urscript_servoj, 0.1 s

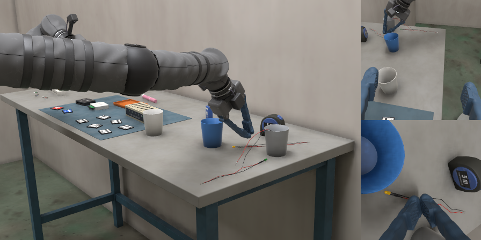R joints 80 5 -90 47 -131 60 -74, 799 3 896, 54 17 -82, 78 25 57, 0. L joints 1 57 21 111 -95 96 -88, 457 341 1065, 35 -81 -46, -94 -32 -15, 124. Camera 141 -1103 1296, 37 89 -27, 92 -39 -4
servoj([1.3879, 0.0874, -1.5693, 0.8281, -2.2916, 1.0547, -1.2925]) # right
rq_move(255) # right
servoj([0.0163, 1.0007, 0.3744, 1.9374, -1.6650, 1.6800, -1.5295]) # left
rq_move(0) # left

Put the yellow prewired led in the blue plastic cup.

servoj([1.3564, 0.0458, -1.5618, 0.7378, -2.2796, 1.0055, -1.3203]) # right
